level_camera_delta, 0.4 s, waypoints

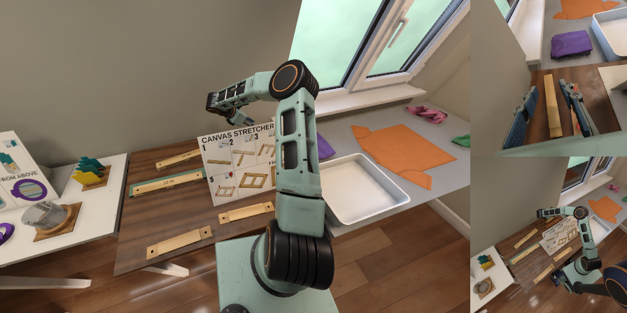R 101 543 676, 66 66 35, 46 0 -89, 51. Base. Camera 644, 0 77 64, 100 0 0

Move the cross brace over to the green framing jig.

R517527512499505501500 B500500500
